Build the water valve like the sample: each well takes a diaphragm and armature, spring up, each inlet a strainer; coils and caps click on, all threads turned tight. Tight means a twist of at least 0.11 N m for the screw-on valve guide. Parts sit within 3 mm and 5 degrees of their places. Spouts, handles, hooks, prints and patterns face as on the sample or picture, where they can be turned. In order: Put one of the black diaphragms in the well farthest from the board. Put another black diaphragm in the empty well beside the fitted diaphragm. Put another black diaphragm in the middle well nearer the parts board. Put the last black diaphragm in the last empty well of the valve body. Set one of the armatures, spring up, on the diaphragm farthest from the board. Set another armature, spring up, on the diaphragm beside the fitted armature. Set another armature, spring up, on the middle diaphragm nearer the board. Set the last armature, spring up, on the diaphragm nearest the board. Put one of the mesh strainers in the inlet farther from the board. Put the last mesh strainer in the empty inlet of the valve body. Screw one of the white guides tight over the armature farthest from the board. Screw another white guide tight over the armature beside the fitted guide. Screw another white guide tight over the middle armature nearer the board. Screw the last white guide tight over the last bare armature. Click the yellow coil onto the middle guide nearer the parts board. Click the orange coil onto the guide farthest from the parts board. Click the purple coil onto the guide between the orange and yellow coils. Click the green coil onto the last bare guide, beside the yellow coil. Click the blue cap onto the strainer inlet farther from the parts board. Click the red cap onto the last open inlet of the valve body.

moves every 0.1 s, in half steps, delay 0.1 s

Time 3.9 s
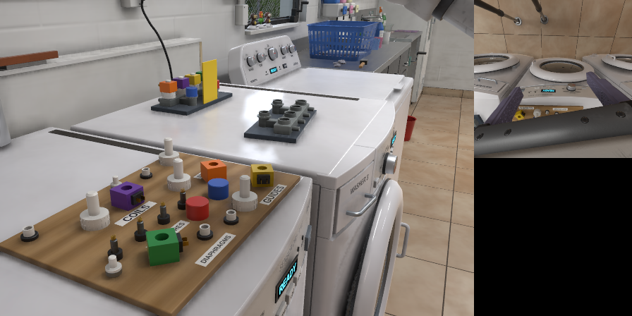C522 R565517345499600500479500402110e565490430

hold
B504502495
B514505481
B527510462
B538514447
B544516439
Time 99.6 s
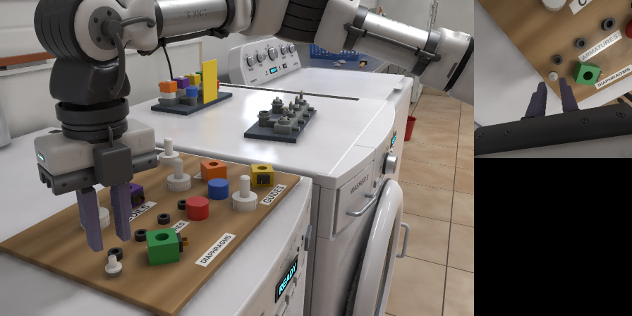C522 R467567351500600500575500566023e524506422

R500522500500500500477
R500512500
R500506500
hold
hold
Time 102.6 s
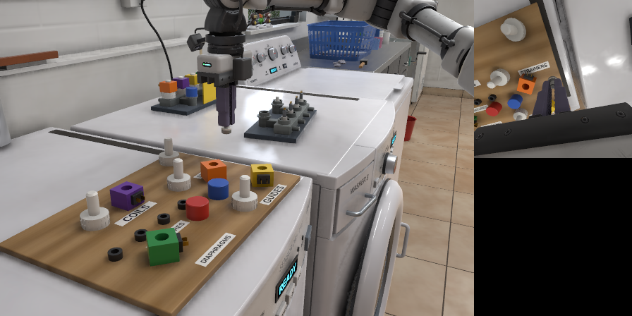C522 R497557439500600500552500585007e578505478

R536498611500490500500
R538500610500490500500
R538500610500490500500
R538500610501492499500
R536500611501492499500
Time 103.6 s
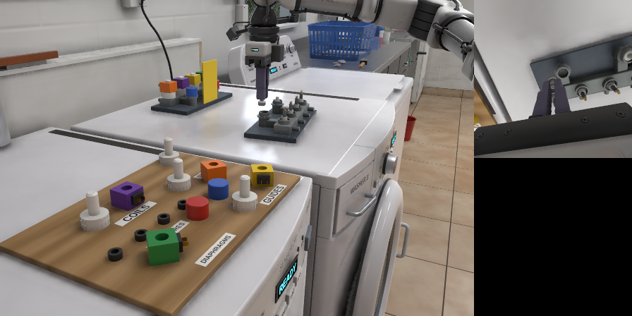C522 R516557496500600500536501593007e605512485

R504520516e503512503
R501514504e501506501
R500506500500498500500e500500500
hold
hold
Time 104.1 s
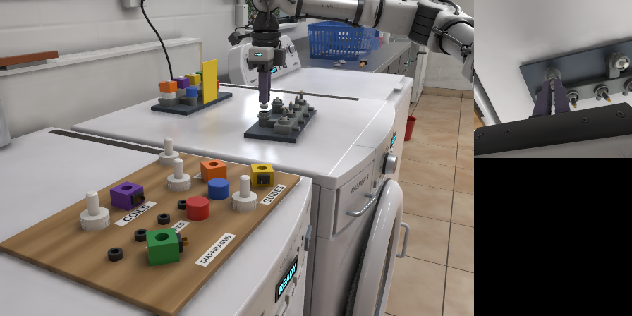C522 R517560500500600500532500595007e605515486

hold
R501504499
R501508499
R501512499
R501512499
R501512499
R500512500
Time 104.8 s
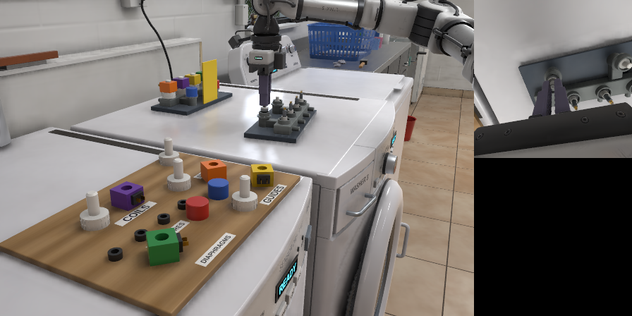C522 R517562499500600500532500595007e606516486

R499512499
R499516499
R499522499
R500522500
R501518499
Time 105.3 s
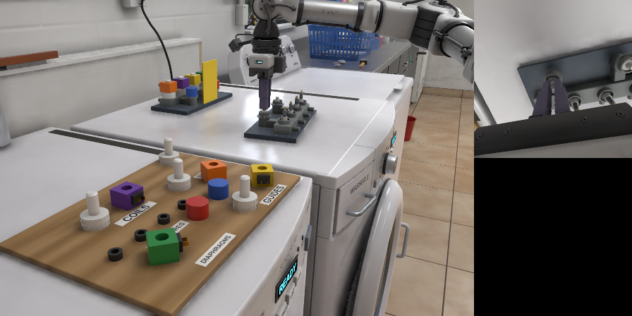C522 R517565499500600501532499595007e606517486

R501518499
R501520499
R501522499
R500528497499500499500
R499502501500500500500
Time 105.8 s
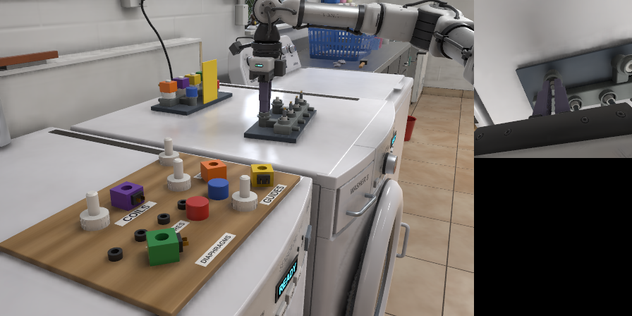C522 R517566499499600501533500595007e607518487

R500502500499500499500
hold
hold
hold
hold
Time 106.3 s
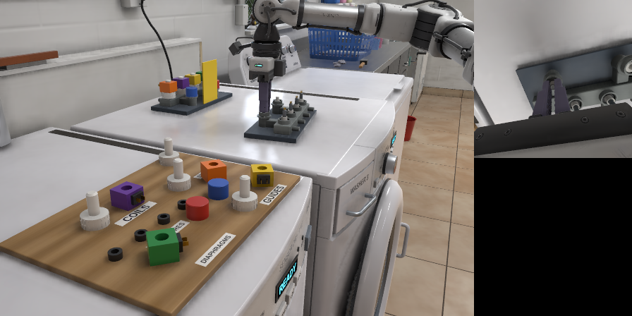C522 R517566499499600500533500594007e607518486

R500500500500500500511
R501500499499500499500
hold
hold
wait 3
R499490499
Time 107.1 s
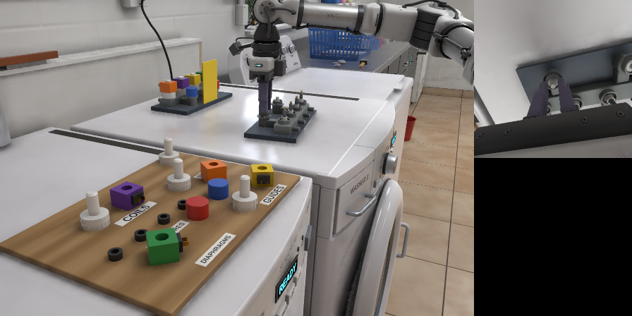C522 R517566499500600500533500595018e606518486

R499474499
R488466487500490500500
R474466470500478500512
R456474448500468500500
R444482432500466500500
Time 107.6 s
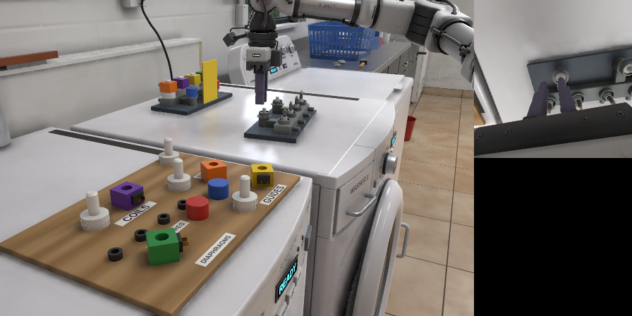C522 R514559495500600500523500597018e604515486

R437490422500466500500
R436494420500466500500
R434496419500466500500
R434498419500466500500
R434500419500466500500
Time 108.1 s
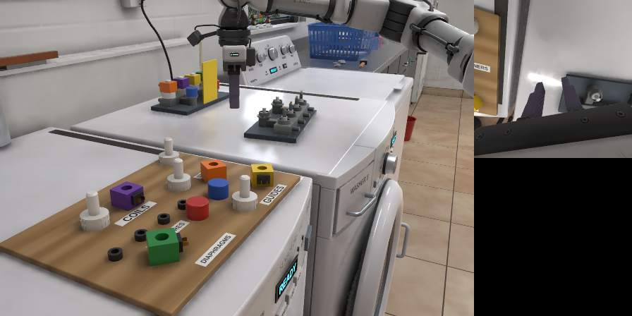C522 R498557475500600500492500600030e588513483

R434500419499466501500
R434502419499466501500
R436502420500466500500
R436504420500466500500
R436506420500466500500
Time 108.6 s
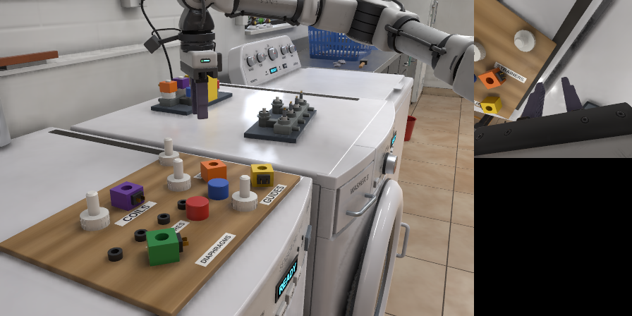C522 R481557454501600500462500593030e569513477

R444510429500466503500
R455512443500466503500
R473518465500472500500
R488524484500478500500
R497520497500486500500
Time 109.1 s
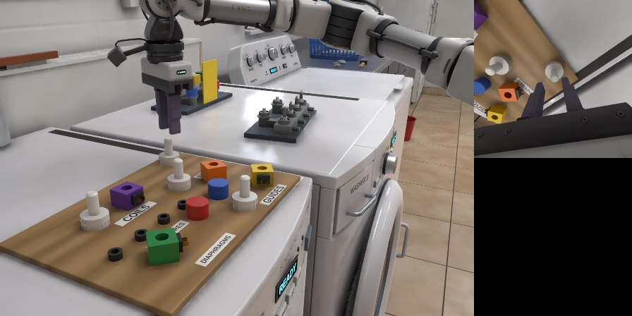C522 R469561439500600500438500578030e554515468

R501510501
hold
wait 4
R500502500
hold
hold
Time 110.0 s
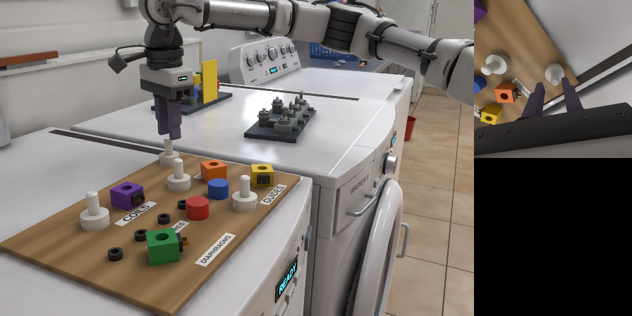C522 R469563439500600500435500576030e554516469

hold
R497508503
R494516505
R496526504
R499530501
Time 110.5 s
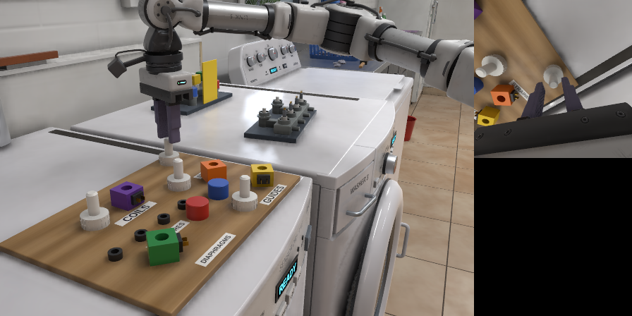C522 R469565440500600500435500576030e554517469

R500526500
R500520500500500500477
R500512500
R500506500
hold
